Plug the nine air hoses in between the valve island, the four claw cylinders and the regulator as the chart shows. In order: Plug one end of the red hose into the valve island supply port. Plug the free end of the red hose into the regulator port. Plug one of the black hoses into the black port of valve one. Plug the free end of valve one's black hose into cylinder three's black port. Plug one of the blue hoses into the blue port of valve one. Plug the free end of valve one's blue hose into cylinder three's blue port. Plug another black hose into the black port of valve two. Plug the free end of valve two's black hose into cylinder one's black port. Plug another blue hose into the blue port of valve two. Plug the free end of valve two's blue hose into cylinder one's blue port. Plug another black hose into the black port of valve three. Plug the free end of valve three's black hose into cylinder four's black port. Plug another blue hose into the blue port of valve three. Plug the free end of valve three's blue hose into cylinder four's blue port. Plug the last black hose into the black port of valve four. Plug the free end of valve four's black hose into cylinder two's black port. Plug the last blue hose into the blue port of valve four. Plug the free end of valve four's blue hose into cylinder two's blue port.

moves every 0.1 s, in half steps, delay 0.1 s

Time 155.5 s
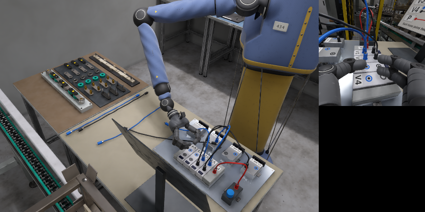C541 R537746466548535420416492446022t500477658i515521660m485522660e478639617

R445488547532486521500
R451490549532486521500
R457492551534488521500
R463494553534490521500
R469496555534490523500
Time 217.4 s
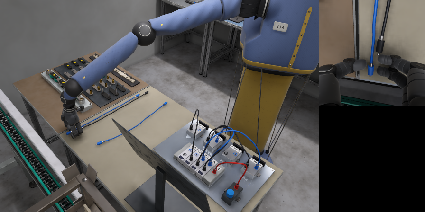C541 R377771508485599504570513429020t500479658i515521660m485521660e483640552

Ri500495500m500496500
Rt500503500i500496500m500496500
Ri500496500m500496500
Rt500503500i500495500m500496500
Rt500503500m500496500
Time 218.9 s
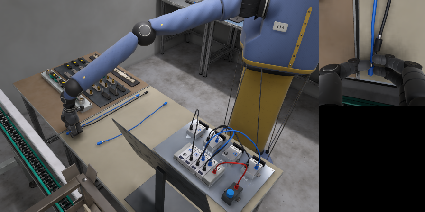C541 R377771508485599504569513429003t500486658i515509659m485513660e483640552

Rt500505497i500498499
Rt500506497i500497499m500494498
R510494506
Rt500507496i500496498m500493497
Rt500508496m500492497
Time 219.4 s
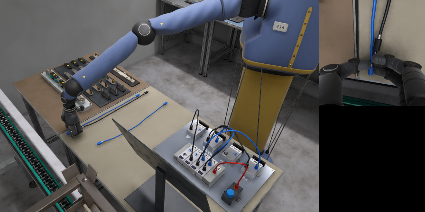C541 R377770508485599504569513429002t500487658i515508659m485513660e483639553

Rm500492496
Rt500509495i500495498m500491496
Ri500495497
Rt500510494i500494497m500490495
hold
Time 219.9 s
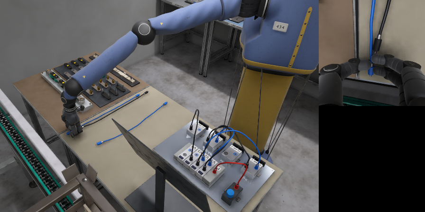C541 R377770508485599504569513429001t500487659i515508659m485513661e483639553

hold
hold
R506466504
R508436504498502500500
R514422504494508502500t500511493i500494496m500489494e481462542
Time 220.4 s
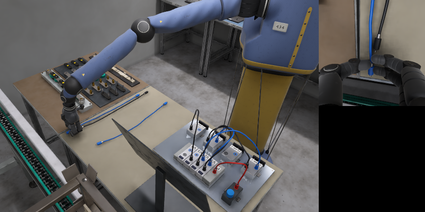C541 R378764508485599503569513429001t500487659i515507659m485514661e480633557

R524424500490516502500
R546430489488526502500t500513492i500492496m500487494
R571436473490530500500t500514491i500492495m500486493
R587440464492530496500i500492495
R593446460494530492500t500515490i500491494m500485492
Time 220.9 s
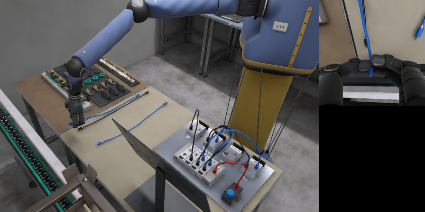C541 R389747503483598497553507416000t500487659i515507659m485514661e475621577

R593452460496528488500m500484492
R595458462498528486500t500516489i500490494e500486486
R597460464498528482500m500483491e500486480
R599462462498526480500t500517489e500490476
R599468464498526478500e502496476
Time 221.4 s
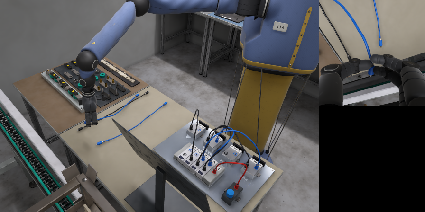C541 R418735491495600497527499404000t500488659i515506659m485514661e474614584

R601470462496526476500t500518488i500489493m500482490e500500480
R601472464497526474500
R601476466497524470500t500519486i500488492m500481489
R601480466495524468500
R599484468495526470500
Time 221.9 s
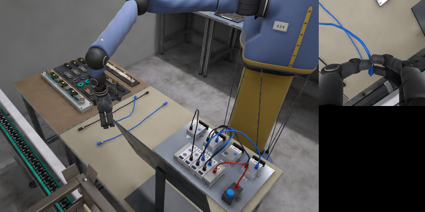C541 R445728481517598492502491400000t500488659i515506659m485514661e474615585

R597488472493524468500t500520486i500487492m500480489
R597490472491524468500
R593492474491524468500t500521485i500486491m500479488
R590496478489522468500
R588500480489522468500
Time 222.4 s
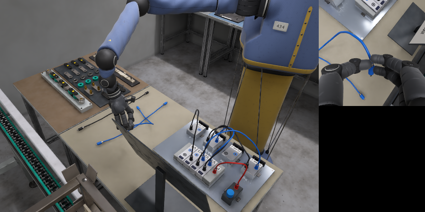C541 R471726473539590478476487404000t500488660i515506659m485514662e474619592

R586502482487522468500
R586506484485522468500
R584508486485522468500
R582508486485522468500
R582510488483522468500
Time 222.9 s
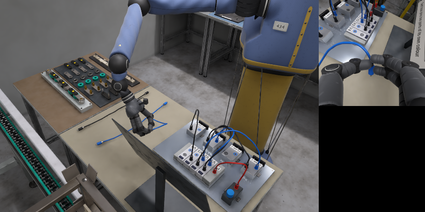C541 R494727467555573459454486413000t500488660i515505659m485514662e475624604

R582514490483522470500
R582518494483522470500e503510532
R580520494481522470500e505514530
R580522496479522470500e506528522
R582528498481522472500e504530508
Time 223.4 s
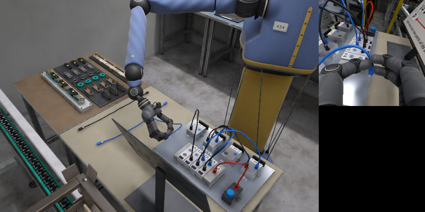C541 R516732464561549438434489426000t500488660i515505659m485514662e476628613

R582528498479524472500
R584532498479524472500
R586536500479524472500
R590540496481524474500
R586542494482522478500
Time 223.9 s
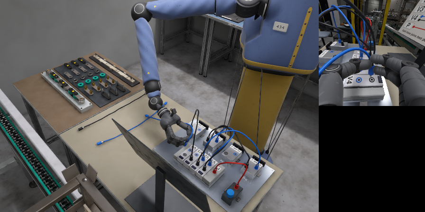C541 R538740461555522420418496443000t500488660i515505659m485514662e477641609

R572534489484518482500
R554526489488514488500
R530514495
Rt500519487i500489493m500481490
Rt500515489i500492495m500483492
